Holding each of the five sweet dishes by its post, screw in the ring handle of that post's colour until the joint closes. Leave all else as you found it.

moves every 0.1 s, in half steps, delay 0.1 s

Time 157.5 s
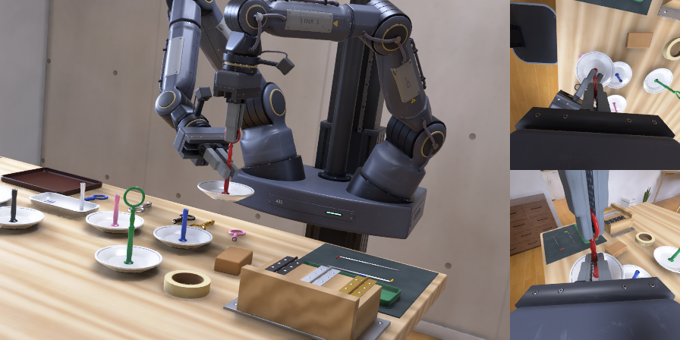C512 R498574577557538427422499438009e461492671 L496558579499600500451500413004e566496616

L504500502499620499500
L503500500499616499500
L503500500500616500500
L503500500500616500500
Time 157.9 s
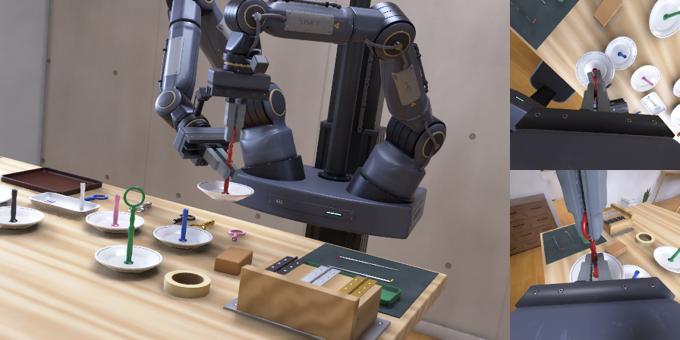C512 R497574577557538427422499438009e461492671 L496558580500600500402500479004e567498613

L504500502500618500500
L503500503499612499500
L503496503500574500500
L501494501
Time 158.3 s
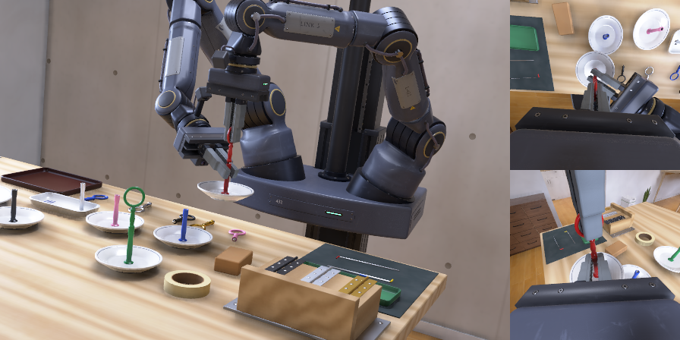C512 R497574577557538427422499438009e461492671 L496558580500600500422500562004e569501609

hold
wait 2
L504496502500500500540
L504496502500500500540
L504498502500500500540
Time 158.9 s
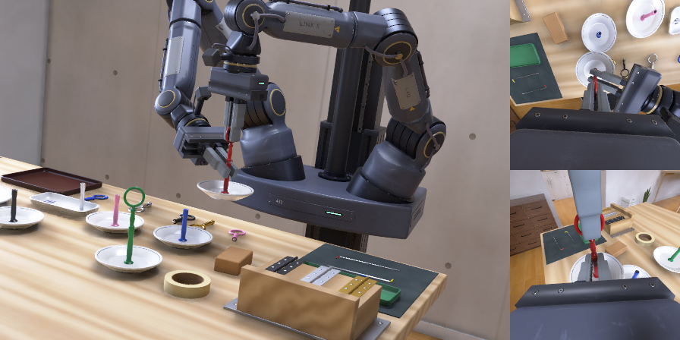C512 R497573577557538427422499438009e461492671 L496558580500600500425500566004e568501609

L501498501500500500540
L501496501500500500539
L501498501
hold
